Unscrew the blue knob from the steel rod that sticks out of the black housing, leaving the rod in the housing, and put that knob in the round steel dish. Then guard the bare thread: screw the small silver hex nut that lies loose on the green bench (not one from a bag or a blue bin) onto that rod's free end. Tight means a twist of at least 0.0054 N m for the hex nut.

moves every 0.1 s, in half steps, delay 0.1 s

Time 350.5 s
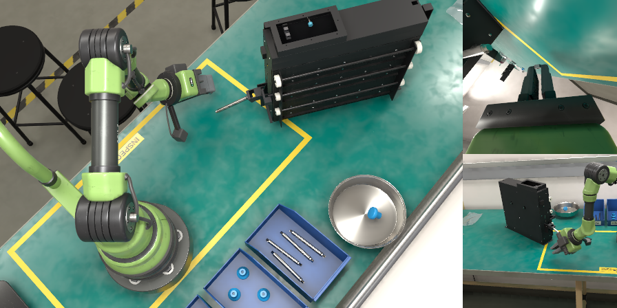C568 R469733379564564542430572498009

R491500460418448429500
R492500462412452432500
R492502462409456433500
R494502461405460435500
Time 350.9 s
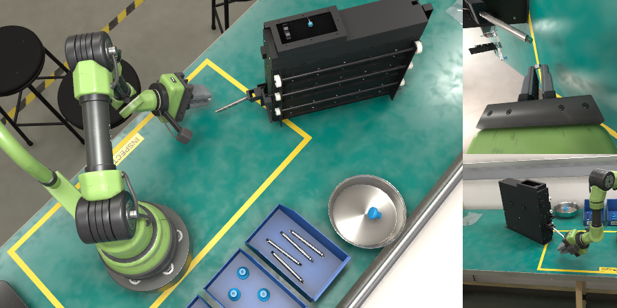C568 R467733372577554534471577443009

R495504460403462436500
R496504458400466438500
R501506458400470442500
R513508461418478454500
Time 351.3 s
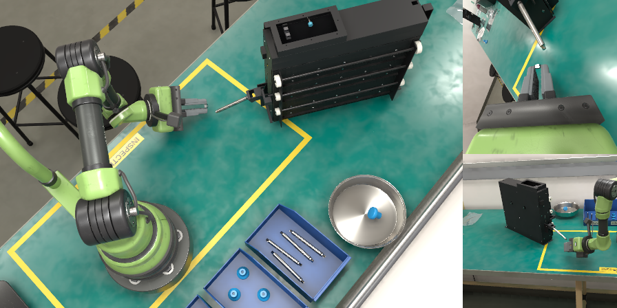C568 R466734365588540525510536407009

R524510470442486469500
R522508481468494483500
R513504490
hold
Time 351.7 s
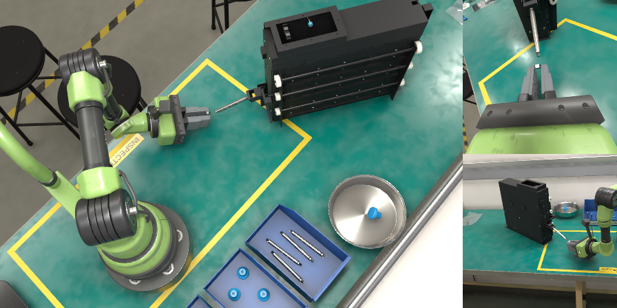C568 R469735360593531520521501402009

hold
hold
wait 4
R508496503
R514494502
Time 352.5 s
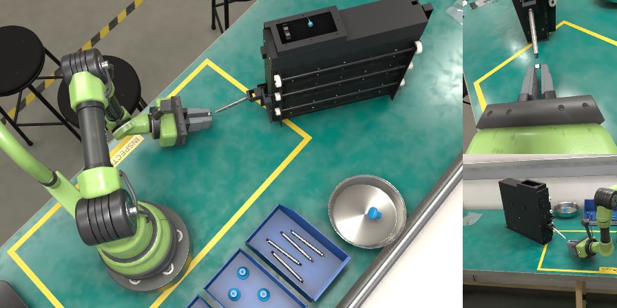C568 R470735360593531520521500402009

R517494503499500498500
R512494501
R508496503
R505498502503498501500
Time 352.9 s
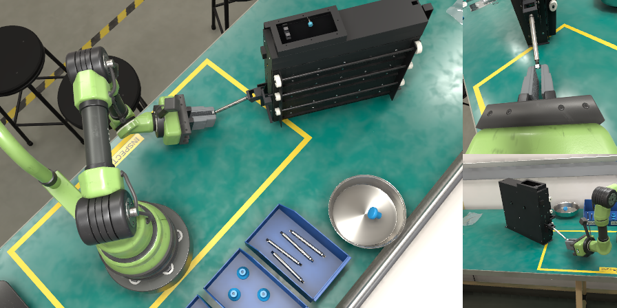C568 R472734360593531520521500402009

R503498503514494502500
R502498505527488506500
R502498505536484508500
R501498506542482510500
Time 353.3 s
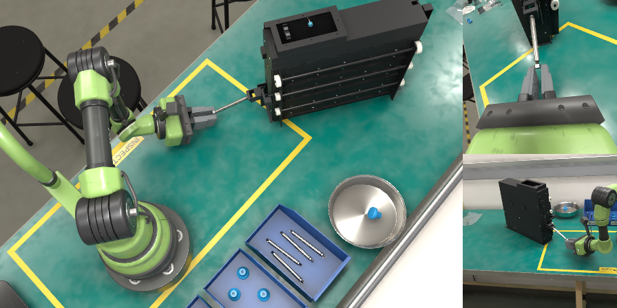C568 R472734361591530529526512404009

R501496506543482509500
R501496506542482510500
R500498504529488507500
R496500502517494503500
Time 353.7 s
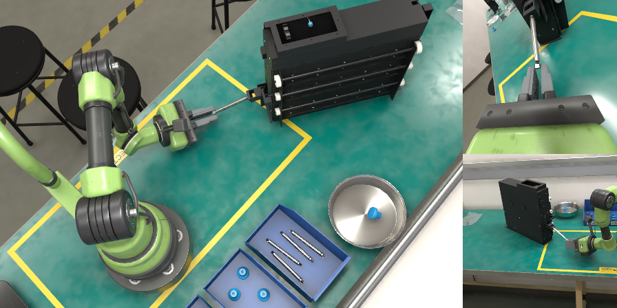C568 R472734362586526544534535413009

hold
hold
hold
R500500500
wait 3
R500500500500500500514
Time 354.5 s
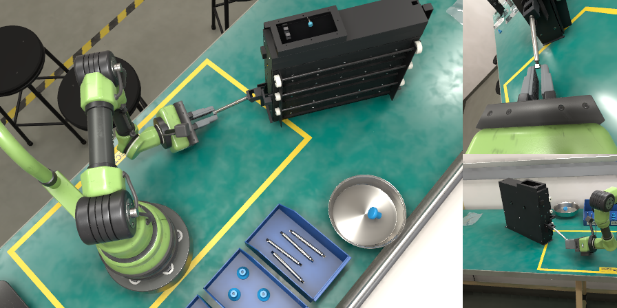C568 R472734362585525545535537414009

R500500500500500500508
R500500500498500501500
R506498499478506505500
R517496499453514512500
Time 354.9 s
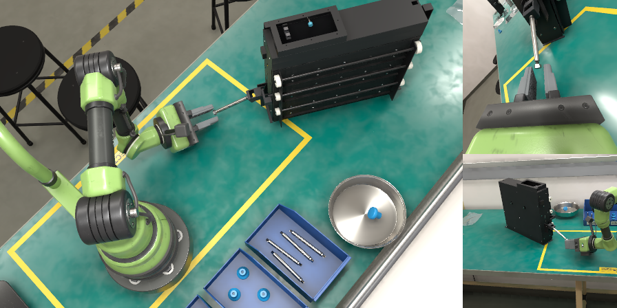C568 R472734362585526545535537414017

R527494497433520517500
R530494498426522520500
R526508499444516516500
R522524501467508510500
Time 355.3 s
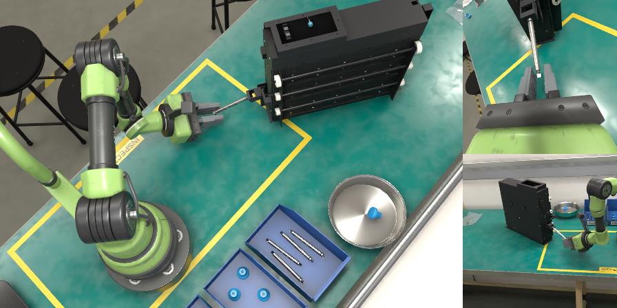C568 R476733361586547522522505403017

R516528497
R509516491
R493480490
R479444492
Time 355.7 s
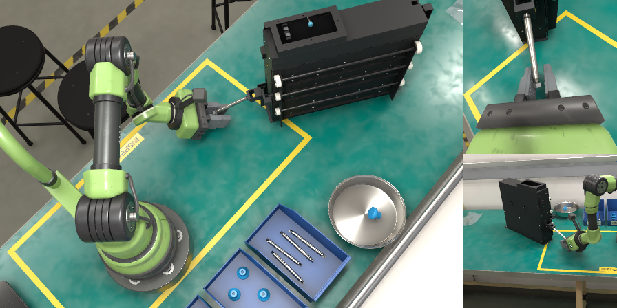C568 R479737361585551515520496402017

R476442500
R485464505
R503512507
R521552508
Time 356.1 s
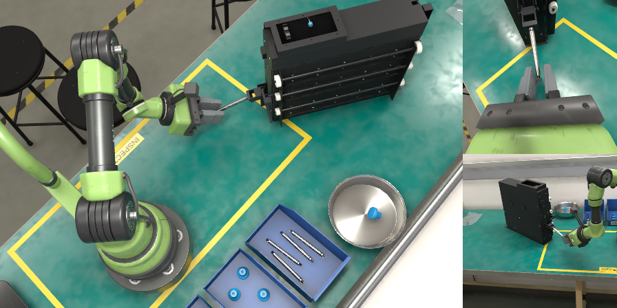C568 R475729361584551516520497402017

R525558502
R517536494
R496488491
R479446492
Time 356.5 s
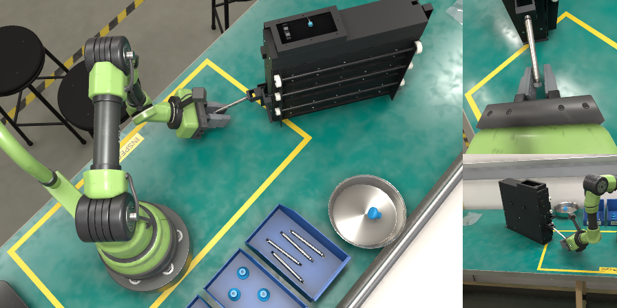C568 R479737361585551515520496402017

R475440498
R485464505
R503512507
R521554508
